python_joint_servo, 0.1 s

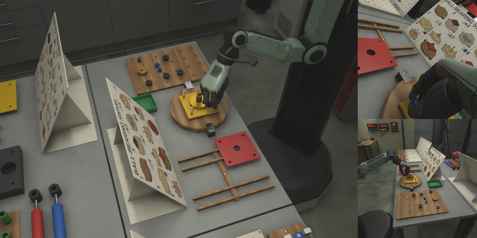R joints 36 -5 120 21 -84 -32, 469 -170 66, 0 0 -100, 100 0 0, 7, tips 20 41 148, 31 68 150, 8 68 150, -14 52 67. Torso joints 710. Base. Camera 1275 382 1071, -49 -45 -75, -67 75 -2
arm.servo_j([0.620, -0.088, 2.101, 0.359, -1.470, -0.553])
arm.gripper.move(0.007)
arm.move_thumb(0.020, 0.041, 0.148)
arm.move_index(0.031, 0.068, 0.150)
arm.move_middle(0.008, 0.068, 0.150)
arm.move_ring(-0.014, 0.052, 0.067)
torso.move(0.710)
base.move(0.000, 0.000, 0.000)

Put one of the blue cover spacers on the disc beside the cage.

arm.servo_j([0.620, -0.093, 2.087, 0.359, -1.452, -0.559])
arm.gripper.move(0.000)
arm.move_thumb(0.021, 0.051, 0.145)
arm.move_index(0.030, 0.063, 0.149)
arm.move_middle(0.007, 0.062, 0.148)
